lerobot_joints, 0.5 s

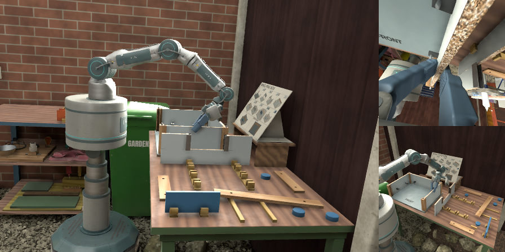R joints 10 66 63 -12 88 165, 575 -146 915, -62 -11 -78, 17 -99 0, 11. Torso joints 266. Base. Camera 586 -1770 1312, -2 97 -23, 100 4 7
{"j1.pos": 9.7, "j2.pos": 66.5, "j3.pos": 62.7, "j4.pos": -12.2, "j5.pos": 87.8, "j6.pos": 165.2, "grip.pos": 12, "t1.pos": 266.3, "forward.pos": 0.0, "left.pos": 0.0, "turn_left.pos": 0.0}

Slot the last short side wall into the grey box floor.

{"j1.pos": 9.9, "j2.pos": 66.8, "j3.pos": 62.2, "j4.pos": -12.3, "j5.pos": 88.0, "j6.pos": 164.8, "grip.pos": 46, "t1.pos": 266.3, "forward.pos": 0.0, "left.pos": 0.1, "turn_left.pos": 0.0}
